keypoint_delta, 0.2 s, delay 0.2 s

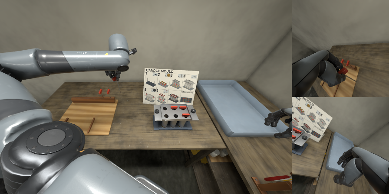R 499 351 180, 1 100 -2, 33 1 94, 34, tips 17 22 123, 26 72 125, 6 72 124, -13 40 66. L -178 321 490, 0 100 1, 79 0 -62, 8, tips 17 -33 123, 24 -57 124, 6 -57 124, -13 -42 57. Base. Head 27 45. Camera 647, 0 70 71, 100 0 0

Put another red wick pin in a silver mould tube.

R500500500499500496502500504t500499500i500500500r500499500 L593503467490499499510500497t501492498i500505498m500504498r500501500 B500500500
